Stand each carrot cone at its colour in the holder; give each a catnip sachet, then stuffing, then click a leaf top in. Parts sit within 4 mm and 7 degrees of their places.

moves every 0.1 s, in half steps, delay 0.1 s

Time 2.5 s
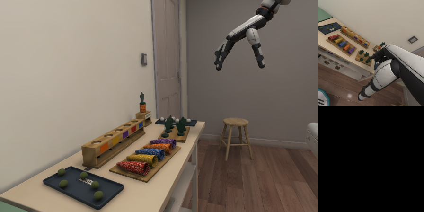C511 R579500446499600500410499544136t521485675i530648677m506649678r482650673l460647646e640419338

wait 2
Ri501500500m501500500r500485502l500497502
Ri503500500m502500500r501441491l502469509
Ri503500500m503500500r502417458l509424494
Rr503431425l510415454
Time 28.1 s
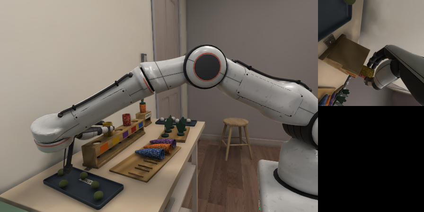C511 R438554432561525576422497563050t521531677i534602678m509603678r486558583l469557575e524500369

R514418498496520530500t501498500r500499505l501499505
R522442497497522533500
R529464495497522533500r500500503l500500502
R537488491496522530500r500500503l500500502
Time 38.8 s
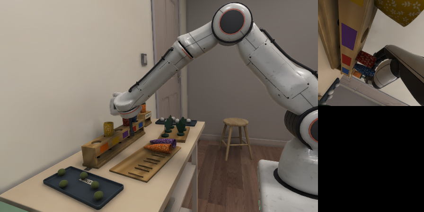C511 R459554484537520591407502537031t521540677i534592678m508593678r486560579l469559572e547474390

R503542500
R503528500
R503514500
R503504500498500499500
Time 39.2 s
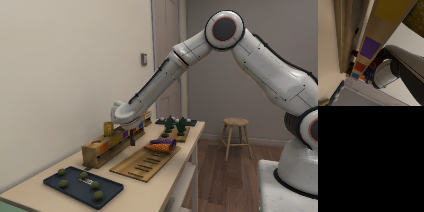C511 R459561484537520591407503537031t521540677i534592678m508593678r486560579l469559572e544477391

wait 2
Rt502515496i499493498m500492497
R502500501t501505499i500498499m500497499
Rt500499500i500501500m500501500
R503498500t500499500i500501500
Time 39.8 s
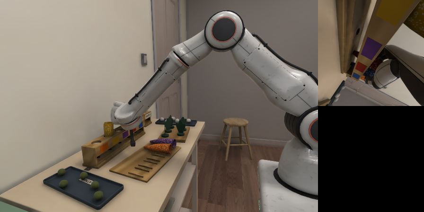C511 R459562484537521591407503537034t521538677i534592678m509594678r486560579l469559572e544477391

R503496500t500499500i500502500m500502500
R502490501500502503500t500498500i500503500m500503500
R502462501497508508500t500495500i500506500m500506500r500499502l500499502
R500432500493516515500t500491500i500509500m500508500r500496504
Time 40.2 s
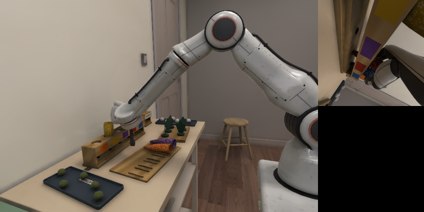C511 R459559484539522590408502539040t521535677i534596678m509598678r486560580l469559573e545476391

R502416497488522521500r500498508l501497507
R507422495487524523500t501496500r500499506l501499504
R513436493487526526500r500500504l501498508
R516456490487528526500r500500503
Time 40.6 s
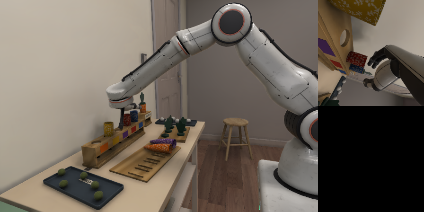C511 R461544482548538579417491555054t521529677i534603678m509604678r486557588l469557579e549473389

R521480486487528526500r500500503l501499505
R525496481487526526500r500500503
R529506480489526524500r500500503
R530510478487528523500r500500503
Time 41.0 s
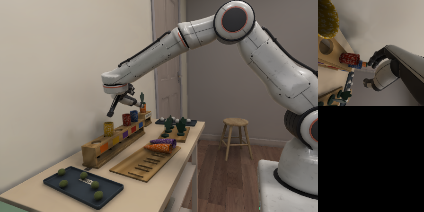C511 R466543477554555564432482572054t521528677i534604678m509604678r486557592l470555584e550472388

R532514479486528524500
R532512479486526524500
R532512479486528524500
R532514479486528524500
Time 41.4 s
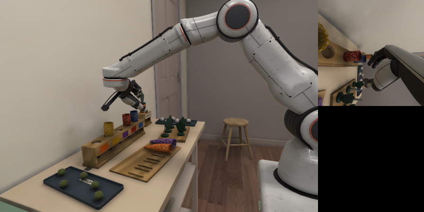C511 R472547472553571546452480586054t521528677i534604678m509604678r486557593l470555584e552470388

R533514480489526524500
R535514479489528524500
R535512479486528524500
R533514480486526524500
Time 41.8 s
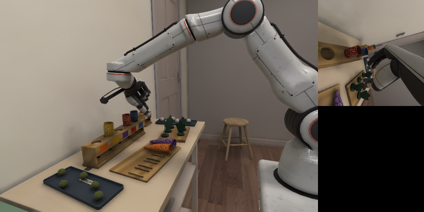C511 R478551466546584529474482595054t521528677i534604678m509604678r486557594l470555584e556468387

R535514479486526524500
R535514479486526524500
R536514480486528524500
R537516479486528524500
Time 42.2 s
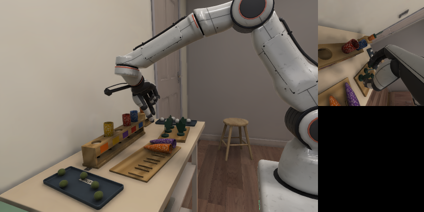C511 R485555460533594512497489599054t521528677i534604678m509604678r486557594l470555584e563464387

R536516477486526524500
R536516477486526524500
R536516477486526524500
R537516479486526524500
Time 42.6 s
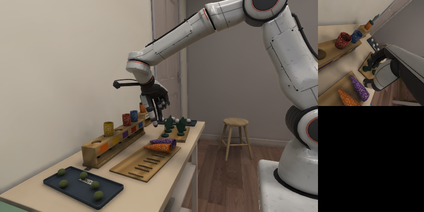C511 R491560455515599497518501598054t521528677i534604678m509604678r486557594l470555584e571460386

R539516477486526524500
R539516477486528524500
R537516476486526524500
R537518476487526523500
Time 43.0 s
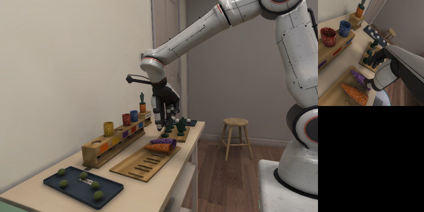C511 R498563449494599485536516592054t521528677i534604678m509604678r486557594l470555584e581456383

R536518477487524523500
R530514481490520520500
R525510484492516514500
R516506490495512509500
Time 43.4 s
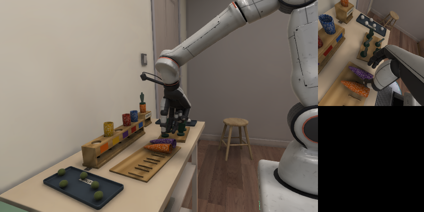C511 R503567444477595480547529584054t521528677i534604678m509604678r486557594l470555584e589454380

R508504493496506505500
hold
hold
R502498501
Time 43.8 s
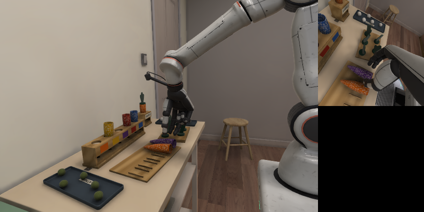C511 R504567444474594479548531582054t521528677i534604678m509604678r486557594l470555584e591454380

R503502500t500503500i500498501m500497500
R502520497t500506500i500496501m500495500
R499540494500498500500i500495500m500495500
R499544494t500505500i500493500m500495500
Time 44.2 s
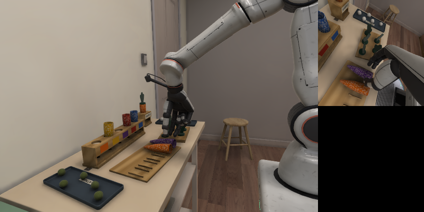C511 R504572443475594479548531582045t522533677i534600678m509600678r486557594l470555584e589455380

R499538494t500504500i500493500m500495500
R501526496t500504500i500494500m500495500
R500516497t500504500i500493500m500495500
R501506498t500500499i500494500m500495500
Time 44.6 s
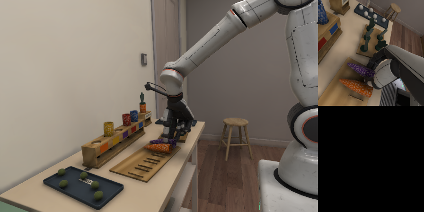C511 R504578442474594479547531582035t521536677i534592678m508593678r486557594l470555584e586455382

Ri500494500m500495500
Rt500506499i500498499m500499499
Rt501516497i499496498m500497498r500500497l500501497
Rt502523495i498493497m500494497r500500496l501500496
R501498498t502523495i498491497m500492497r500500496l501501496
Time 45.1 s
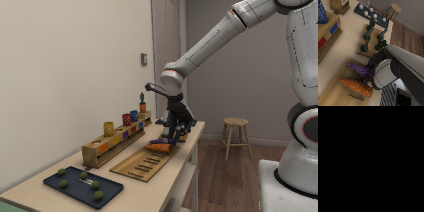C511 R504578442474594479547531582032t521537676i534589678m509592678r486557592l470556583e586455382

R503480500501498498500t502521495i499490497m500491497r500500496l501501496
R500456500502496497500r500500496
R492426501505490491500r500501496l500501497
R483412502510484485500r500501496l500501497
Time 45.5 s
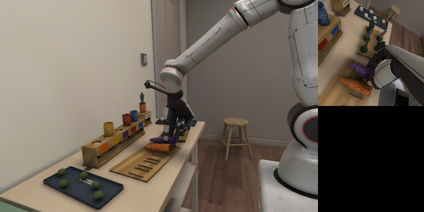C511 R504572442477595480546529584031t522538676i534590678m509592678r486557586l470557578e589454380

R470422502512480479500
R463444501511476476500r499501496l500501497
R458460502513474474500
R459468503514474476500
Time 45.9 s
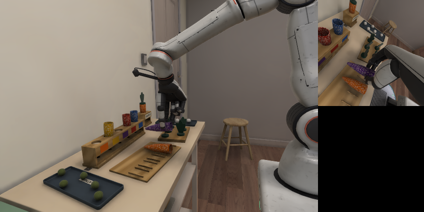C511 R498557443495599486535515592031t522538676i534590678m509592678r486558582l469559574e583456381

R460470502514472476500r500502498l500501498
R460472502513472474500
R459472501514474476500
R459474501513474477500
